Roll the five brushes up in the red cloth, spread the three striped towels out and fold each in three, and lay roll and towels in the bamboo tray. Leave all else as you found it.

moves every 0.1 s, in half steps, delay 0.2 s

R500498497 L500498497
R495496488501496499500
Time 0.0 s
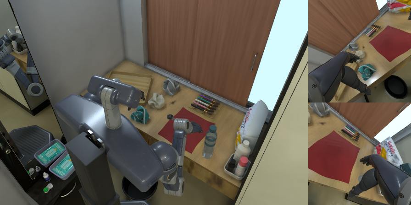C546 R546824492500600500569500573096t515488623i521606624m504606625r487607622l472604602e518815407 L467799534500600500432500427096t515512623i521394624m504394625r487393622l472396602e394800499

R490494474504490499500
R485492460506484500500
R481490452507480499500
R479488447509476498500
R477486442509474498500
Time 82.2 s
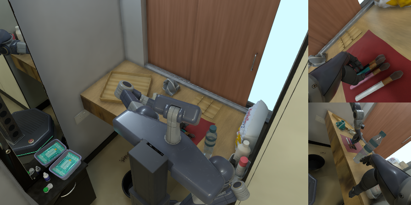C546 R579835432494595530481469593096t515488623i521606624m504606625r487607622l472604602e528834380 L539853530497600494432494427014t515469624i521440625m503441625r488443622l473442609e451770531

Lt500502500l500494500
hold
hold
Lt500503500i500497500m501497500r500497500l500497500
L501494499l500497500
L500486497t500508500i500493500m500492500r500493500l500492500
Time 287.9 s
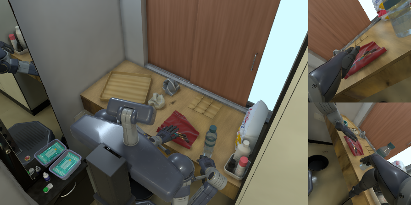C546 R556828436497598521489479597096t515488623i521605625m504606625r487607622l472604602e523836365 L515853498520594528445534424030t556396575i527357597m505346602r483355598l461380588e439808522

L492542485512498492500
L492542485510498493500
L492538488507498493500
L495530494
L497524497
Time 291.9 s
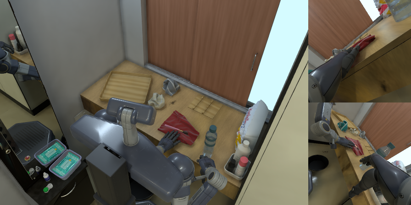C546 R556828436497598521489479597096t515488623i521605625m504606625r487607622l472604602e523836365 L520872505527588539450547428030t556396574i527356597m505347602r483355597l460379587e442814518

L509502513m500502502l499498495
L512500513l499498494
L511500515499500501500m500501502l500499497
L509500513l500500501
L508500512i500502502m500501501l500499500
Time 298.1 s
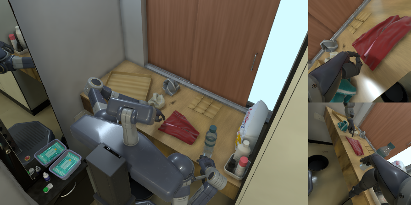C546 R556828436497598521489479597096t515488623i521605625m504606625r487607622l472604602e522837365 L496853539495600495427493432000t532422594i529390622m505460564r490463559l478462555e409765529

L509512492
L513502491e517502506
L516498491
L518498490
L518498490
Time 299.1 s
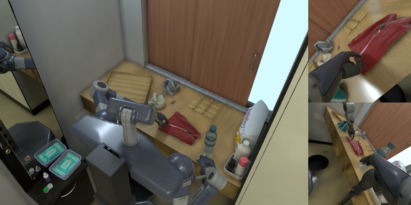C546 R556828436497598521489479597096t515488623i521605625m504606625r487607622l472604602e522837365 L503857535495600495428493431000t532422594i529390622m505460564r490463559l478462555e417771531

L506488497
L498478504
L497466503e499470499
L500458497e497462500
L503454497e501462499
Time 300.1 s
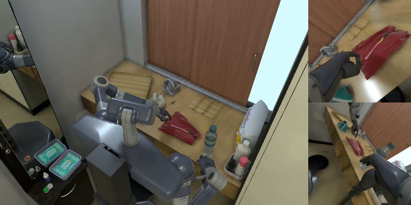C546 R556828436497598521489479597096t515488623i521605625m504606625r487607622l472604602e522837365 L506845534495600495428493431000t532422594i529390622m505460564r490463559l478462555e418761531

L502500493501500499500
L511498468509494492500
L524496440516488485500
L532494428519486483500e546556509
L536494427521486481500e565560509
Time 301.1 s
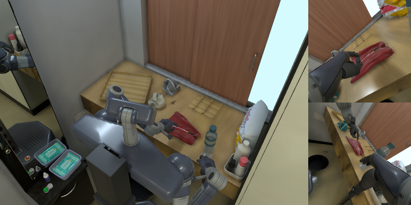C546 R556828436497598521489479597096t515488623i521605625m504606625r487607622l472604602e523837365 L518843512514597519442524422000t532422594i529390622m505460564r490463559l478462555e438782533

hold
hold
hold
Lt502499500i500498499m500500501
Lt510494498i499493497m500503515r500501505l500501501
Lt518488494i499480488m500480551r499496536l500502517
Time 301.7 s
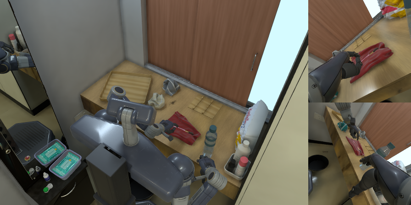C546 R556828436497598521489479597096t515488623i521605625m504606625r487607622l472604602e523837365 L518843512514597519442524422000t533422594i529389622m505460564r490463559l478462555e438782533

Lt520482487i498475483m499424558r494455561l493483544
Lt515480481i498476480m499388523r493405542l484437543
Lt508485483m499410492r493401507l479419517
Lt502491489i499493492r498439483l487436492
Lt497497497m500490491l496469482
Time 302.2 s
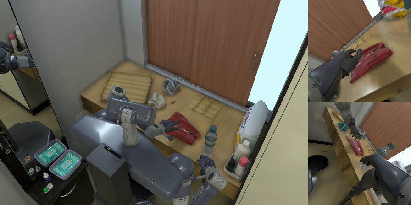C546 R556828436497598521489479597096t515488623i521605625m504606625r487607622l472604602e523837365 L518843512514597519442524422024t558399577i527360600m504361615r483381617l463410605e438782533

Lt497499501m500493493r500490491l501489490
L499512496503500497500t498500501m500494494r499493493l501494494
L498532489509498492500
L497546484513498491500
L497548481513498491500r500499499e526542487
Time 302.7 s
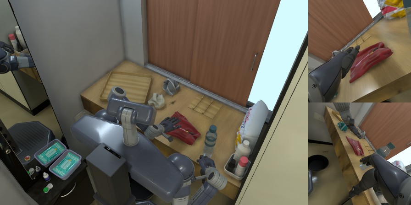C546 R556828436497598521489479597096t515488623i521605625m504606625r487607622l472604602e523837365 L518847511516596522443528423029t555396574i526357597m504347602r482356598l460377585e440785532

L497550481513498491500e525542486
L495550483513498491500e524544481
L495550483513498491500e525544480
L497548484513498491500e524544479
L496542487509498492500e517538480
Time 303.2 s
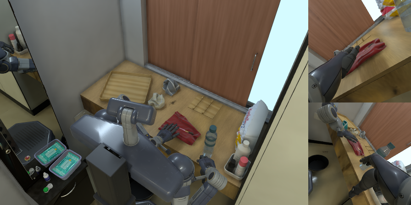C546 R556828436497598521489479597096t515488623i521605625m504606625r487607622l472604602e522837365 L517860507524591535447542426029t555396574i526357597m504347602r482355597l460377585e447797527

L498532491
L497526497
L497524500
L500520500
L500512500
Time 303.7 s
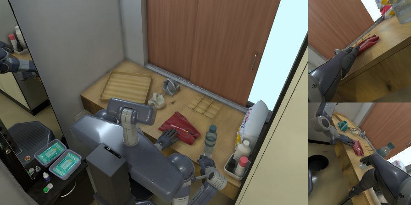C546 R556828436497598521489479597096t515488623i521605625m504606625r487607622l472604602e523837365 L517870505527588538450547427029t555396574i526357597m504347602r482355597l460377585e449804524

L500508500
L499508501
L501506504
L507502510
L509500513
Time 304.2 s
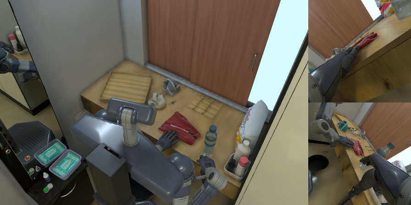C546 R556828436497598521489479597096t515488623i521605625m504606625r487607622l472604602e523837365 L517872506527588538450547427029t555396574i526357597m504347602r482355597l460377585e449805523

L511500515
L511498515e507488505
L511498515
L511500515m501502502
L509500513
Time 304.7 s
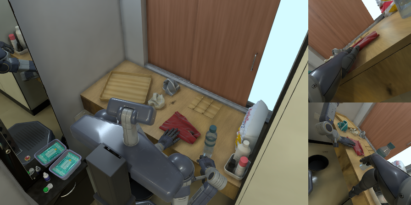C546 R556828436497598521489479597096t515488623i521605625m504606625r487607622l472604602e523837365 L520872510527588539450547428030t555396574i526357597m504346601r482355597l460377585e449804524

L509500513
L509500513
L511500515
L511500515i501500501
L508500512
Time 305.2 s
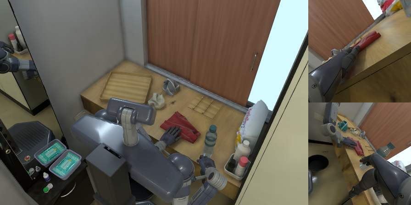C546 R556828436497598521489479597096t515488623i521605625m504606625r487607622l472604602e522837365 L524872514527588539450547428030t555396574i526356596m505347602r482355597l460377585e449802524

Li501502502m499499500
Li501501501
hold
Li500502502
Li500503503
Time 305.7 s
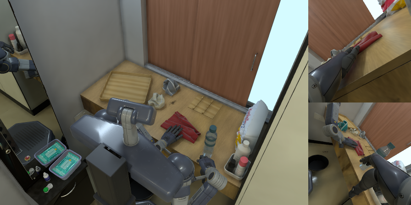C546 R556828436497598521489479597096t515488623i521605625m504606625r487607622l472604602e522837365 L525873516527588539450547428030t555396574i527355595m504346602r482355597l460377585e449802525

hold
Li500503503
hold
Li500503503
Li500503504
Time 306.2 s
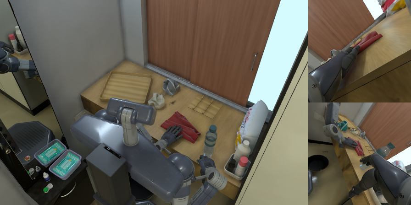C546 R556828436497598521489479597096t515488623i521605625m504606625r487607622l472604602e522837365 L525872516527588539450547428030t555396574i527356596m504346602r482355597l460377585e449802525

hold
Li499504504
Li499503504
hold
Li500503504
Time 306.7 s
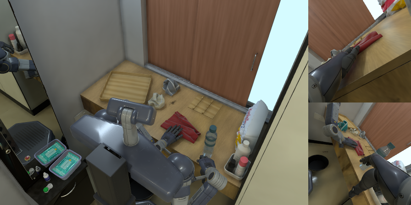C546 R556828436497598521489479597096t515488623i521605625m504606625r487607622l472604602e523837365 L525872516527588539450547428030t555396574i527356596m504346602r482355597l460377585e449802525

Li500503503
Li500504504
Li500503503
Li500504504
hold
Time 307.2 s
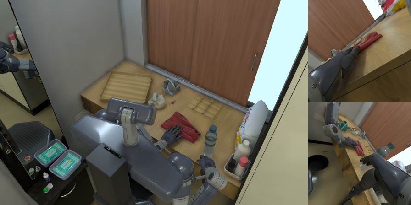C546 R556828436497598521489479597096t515488623i521605625m504606625r487607622l472604602e523837365 L525872516527588539450547428030t555396574i527356596m504346602r482355597l460377585e449802525

hold
hold
hold
hold
hold
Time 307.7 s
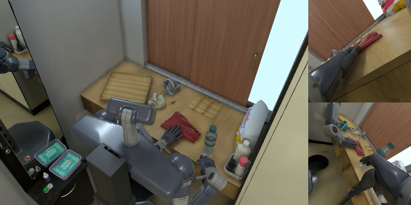C546 R556828436497598521489479597096t515488623i521605625m504606625r487607622l472604602e523837365 L525872516528588539450548428030t555396574i527357597m504346602r482355597l460377585e449802525

hold
hold
hold
hold
hold
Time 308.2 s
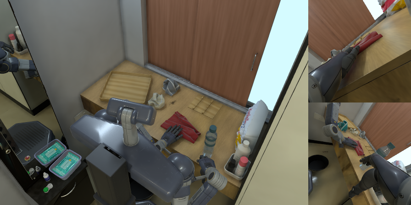C546 R556828436497598521489479597096t515488623i521605625m504606625r487607622l472604602e523837365 L525872516528588539450548428030t555396574i527357597m504346602r482355597l460377585e449802525

hold
hold
hold
hold
hold
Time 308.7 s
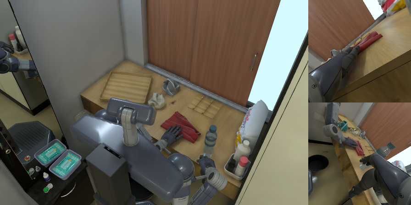C546 R556828436497598521489479597096t515488623i521605625m504606625r487607622l472604602e523837365 L525872516528588539450548428030t555396574i527357597m504346602r482355597l460377585e449802525

Li500503505
hold
hold
hold
Li500505506
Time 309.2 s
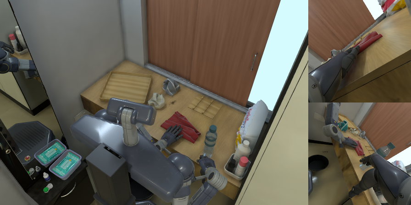C546 R556828436497598521489479597096t515488623i521605625m504606625r487607622l472604602e523837365 L525872516528588539450548428030t555396574i527356597m504346602r482355597l460377585e449802525

Li500506506
Li500506507
Li500504504
Li500505505
Li500507507
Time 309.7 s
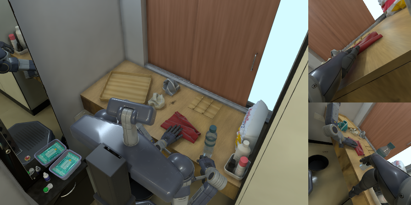C546 R556828436497598521489479597096t515488623i521605625m504606625r487607622l472604602e523837365 L525872516528588539450548428030t555396574i527357598m504346602r482355597l460377585e449802525

L497504500i501502502
L497506500i501503502
Li501501500
Li500502500
hold
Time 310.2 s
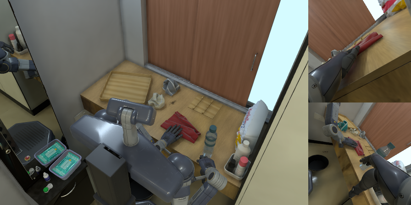C546 R556828436497598521489479597096t515488623i521605625m504606625r487607622l472604602e523837365 L525872516528587539450548428029t555396574i527358599m504346602r482355597l460377585e449802525

Li501502500
Li501503501
Li500504503
Li500505504
hold
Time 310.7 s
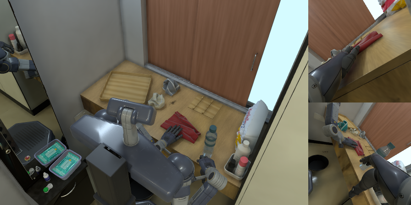C546 R556828436497598521489479597096t515488623i521605625m504606625r487607622l472604602e523837365 L525873516528588539450548428030t555396574i527357595m504346602r482355597l460377585e449802525

Li500502504
Li500503505
L500502500i500502504
L504500504i500503505
L507500507
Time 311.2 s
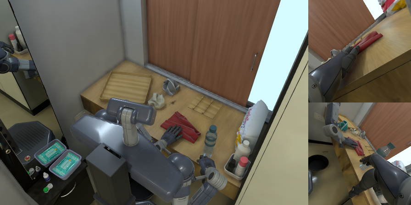C546 R556828436497598521489479597096t515488623i521605625m504606625r487607622l472604602e523837365 L525873516527588539450547428030t555396574i527356596m504346602r482355597l460377585e449802525

L507500510
L507502510i500503503e507492502
L507502510i501503504
L507500507
L507500510
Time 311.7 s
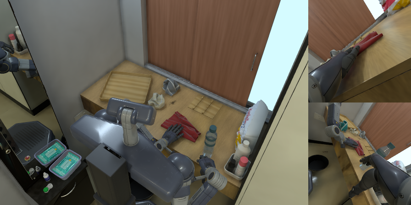C546 R556828436497598521489479597096t515488623i521605625m504606625r487607622l472604602e522837365 L527873519527588539450547428030t555396574i526356597m504346602r482355597l460377585e450801525

L507500510i500504503
L505500509
L507500510i500503502
L507500510i500502501m501500500
L507500510m501500499
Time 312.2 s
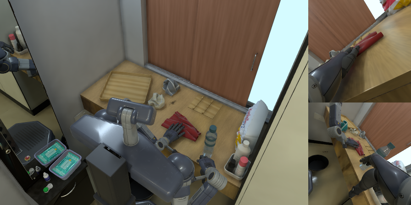C546 R556828436497598521489479597096t515488623i521605625m504606625r487607622l472604602e522837365 L529872521527588539450547428029t555396574i527358597m504346602r482355597l460377585e450800525

L507500510m501501499
L507500510i500500501m500501499
L507500507i500499500m500501499
L505500506i500498499m501501498
hold
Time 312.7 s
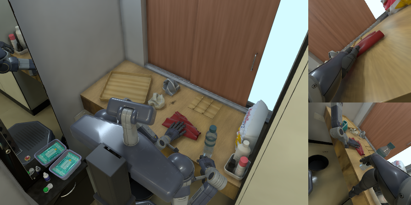C546 R556828436497598521489479597096t515488623i521605625m504606625r487607622l472604602e522837365 L531872524527588539450547428029t555396574i527359598m504346602r482355597l460377585e451799526

L500500500i500499499m501500497
hold
Lm500499500
Lm500499501
Lr500501501
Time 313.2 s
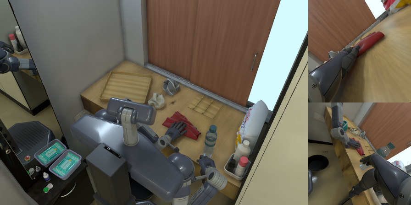C546 R556828436497598521489479597096t515488623i521605625m504606625r487607622l472604602e522837365 L532873525527588538450547427030t555396574i527357597m505346599r482355597l460377585e451799526

Lm500501503
Lm500501502
Lt501500501
Lr500501501
hold
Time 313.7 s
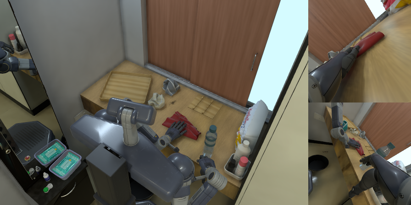C546 R556828436497598521489479597096t515488623i521605625m504606625r487607622l472604602e522837365 L532873525527588538450547427030t556396574i527357597m505346602r482355597l460377585e451799526

Lt501500500
Lt499500500r500501501
Lt500500499
Lt499500500
hold
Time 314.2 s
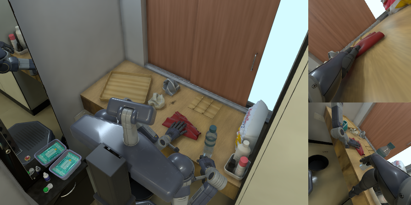C546 R556828436497598521489479597096t515488623i521605625m504606625r487607622l472604602e522837365 L532872525527588538450547427030t557397574i527357597m505346602r482355597l460377585e451799526

Lt498499501
Lr500501502
Lt501500500
Lt501500500
Lr501502502
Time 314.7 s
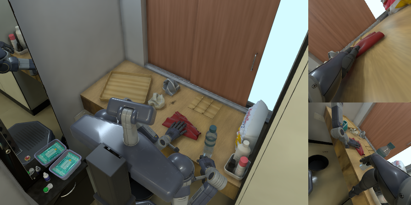C546 R556828436497598521489479597096t515488623i521605625m504606625r487607622l472604602e522837365 L532872525527588539450547428030t555396574i527357597m505346602r482355597l460377585e451799526

Lt501501500r501501501
Lt501500500r501501501
Lt499500500r500502501
Lt499500500
hold
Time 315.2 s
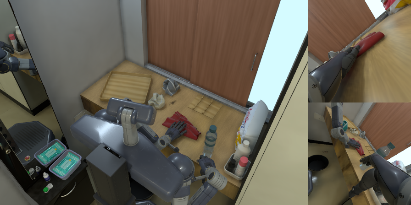C546 R556828436497598521489479597096t515488623i521605625m504606625r487607622l472604602e522837365 L532872525527588539450547428030t556396574i527357597m505346602r483355597l460377585e451799526

hold
hold
hold
hold
hold
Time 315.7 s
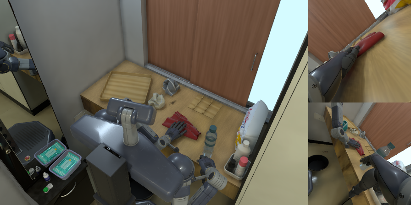C546 R556828436497598521489479597096t515488623i521605625m504606625r487607622l472604602e522837365 L532872525527588539450547428030t555396574i527357597m505346602r482356597l460377585e451799526

hold
hold
Lr500501502
hold
hold
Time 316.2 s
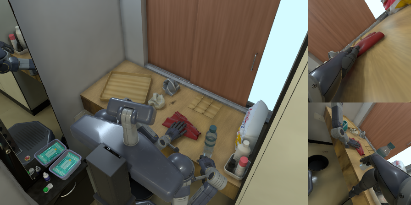C546 R556828436497598521489479597096t515488623i521605625m504606625r487607622l472604602e522837365 L532872525527588539450547428030t555396574i527357597m505346602r482356597l460377585e451799526

hold
Lr501501502
hold
hold
Lr500500499
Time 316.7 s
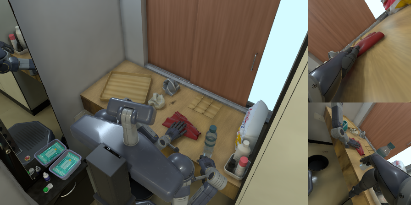C546 R556828436497598521489479597096t515488623i521605625m504606625r487607622l472604602e522837365 L532872525527588539450547428030t555396574i527357597m505346602r483355597l460377585e451799526

Lr500499499
hold
Lr500501501
L499500501r499500500
L500500503r500500499
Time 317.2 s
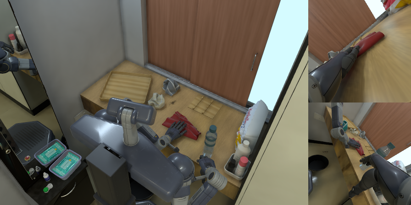C546 R556828436497598521489479597096t515488623i521605625m504606625r487607622l472604602e522837365 L532873525527588538450547427030t555396574i527357597m505346602r483354597l460377585e451799526

L503500506t501500500r500501501e507494502
L505500509r500501501
L505500509
L505500509t500500501
L505500509
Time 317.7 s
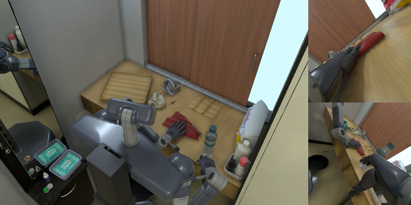C546 R556828436497598521489479597096t515488623i521605625m504606625r487607622l472604602e523837365 L533873527527588538450547427030t556396574i527356596m505346602r482355597l460377585e451798526

L507500507
L507500507
L505500509t500501501
L505500509i500501502
L505502509t500501501
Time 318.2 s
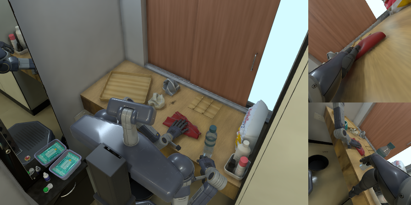C546 R556828436497598521489479597096t515488623i521605625m504606625r487607622l472604602e523837365 L535872529527588538450547427030t556396574i527356596m505346602r482355597l460377585e452798526

L507502507i500501501
L504502504i500499499
Li500498497
Li501498498
Li501498498
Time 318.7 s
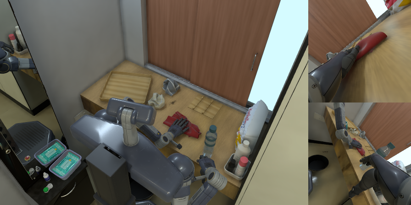C546 R556828436497598521489479597096t515488623i521605625m504606625r487607622l472604602e523837365 L536872531528588538450547427030t555396574i526356597m505346602r482355597l460377585e452798526

Lt499501502
Lt501501502
Lt501501502
Lt498500502i500499499
Lt499501501
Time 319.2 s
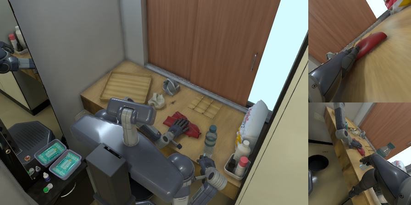C546 R556828436497598521489479597096t515488623i521605625m504606625r487607622l472604602e523837365 L536872531528588538450547427030t555396574i527356596m505346602r482355597l460377585e452798526

Lt500502501
Lt501502501
hold
L497502500t504502501
hold
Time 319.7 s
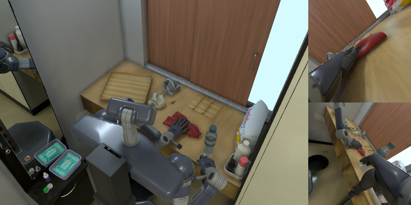C546 R556828436497598521489479597096t515488623i521605625m504606625r487607622l472604602e523837365 L536872531528588538450547427031t554396574i527355595m505346602r482355597l460377585e452798526

L499500499t503501501
L499494499t501501502
L500486500t499500502e504488504
L500482500501500501500t495499501e504486504
L497480497t498498499e501488504
